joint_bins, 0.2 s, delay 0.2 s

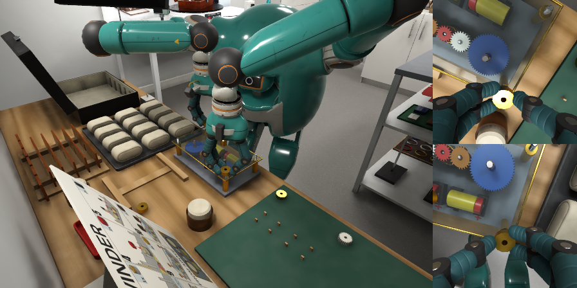R joints 115 55 -65 135 101 -93 -161, 331 -74 883, 0 0 -100, -5 -100 0, 13, tips 0 -18 144, 12 12 146, -12 13 146. L joints 149 50 -116 100 -59 65 156, 501 69 883, -1 0 -100, -3 100 0, 14, tips 0 16 145, 12 -13 146, -12 -16 147. Torso joints 359. Base. Camera 953 273 1291, -73 -37 -57, -45 89 -1

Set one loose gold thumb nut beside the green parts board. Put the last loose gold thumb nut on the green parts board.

139 114 126 109 132 126 163 0 128 128 128 128 128 128 128 128 128 123 134 137 123 124 139 79 0 128 128 128 128 128 128 128 128 128 128 128 128 128
